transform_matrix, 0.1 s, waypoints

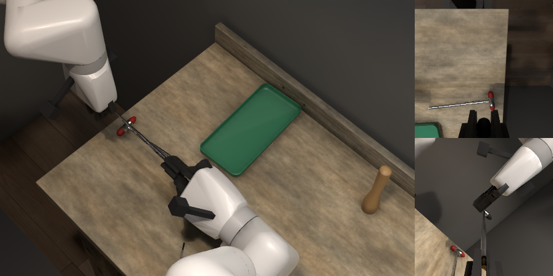R 417 -53 1009, 0 100 2, 67 -2 74, 5. L 395 144 1032, 0 0 -100, 0 100 0, 15. Camera 27 -536 2136, 36 37 -85, 71 -70 0
right matrix: -0.739 0.674 0.002 0.417 -0.014 -0.019 1.000 -0.053 0.674 0.738 0.024 1.009; gripper: 0.005
left matrix: -1.000 -0.001 -0.002 0.395 -0.001 1.000 0.003 0.144 0.002 0.003 -1.000 1.032; gripper: 0.015

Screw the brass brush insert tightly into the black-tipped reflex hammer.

right matrix: -0.747 0.665 -0.003 0.417 -0.020 -0.017 1.000 -0.053 0.665 0.747 0.026 1.009; gripper: 0.015
left matrix: -1.000 0.006 0.005 0.395 0.006 1.000 0.003 0.144 -0.005 0.003 -1.000 1.033; gripper: 0.000
